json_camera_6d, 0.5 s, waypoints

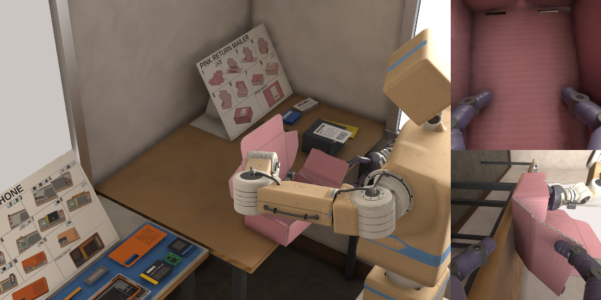R 384 91 2145, -84 37 -39, -7 -79 -61, 70, tips 0 -44 146, 0 43 147. L 182 195 2033, 30 52 80, 77 37 -52, 83, tips 0 51 146, 0 -49 146. Base. Camera 2135, 0 -82 -57
{"right": {"position": [0.384, 0.091, 2.145], "rotation": [0.535, 0.481, -0.695, -0.073, -0.792, -0.606], "gripper": 0.070, "thumb": [0.000, -0.044, 0.146], "index": [0.000, 0.043, 0.147]}, "left": {"position": [0.182, 0.195, 2.033], "rotation": [0.564, -0.774, 0.286, 0.769, 0.367, -0.523], "gripper": 0.083, "thumb": [0.000, 0.051, 0.146], "index": [0.000, -0.049, 0.146]}, "base": [0.000, 0.000, 0.000]}

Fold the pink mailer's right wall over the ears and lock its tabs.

{"right": {"position": [0.313, 0.071, 2.100], "rotation": [0.710, 0.401, -0.579, -0.060, -0.785, -0.616], "gripper": 0.073, "thumb": [0.000, -0.044, 0.146], "index": [0.000, 0.046, 0.147]}, "left": {"position": [0.184, 0.202, 2.036], "rotation": [0.564, -0.772, 0.293, 0.769, 0.361, -0.528], "gripper": 0.086, "thumb": [0.000, 0.051, 0.146], "index": [0.000, -0.052, 0.147]}, "base": [0.000, 0.000, 0.000]}
